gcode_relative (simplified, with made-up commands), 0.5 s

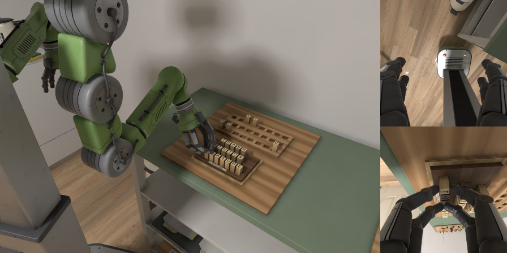R 294 -389 62, -16 -46 -87, 91 -42 6, 14, tips 19 -13 147, 18 17 147, -18 7 146, -18 -7 146. L 359 148 192, 0 0 -100, 0 -100 0, 126, tips 18 74 147, 18 -74 147, -18 -74 147, -18 74 147. Base. Camera -405 -518 665, 79 21 -58, 24 -97 -2

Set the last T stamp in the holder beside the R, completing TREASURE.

T1 G91 G1 X0.7 Y-0.3 Z11.4 A0.0 B0.0 C0.0 S23.1
T1 M100 (thumb) 0.0 -5.4 0.2
T1 M100 (index) 0.0 3.7 0.3
T1 M100 (middle) 0.0 10.0 0.4
T1 M100 (ring) 0.0 -9.9 0.4
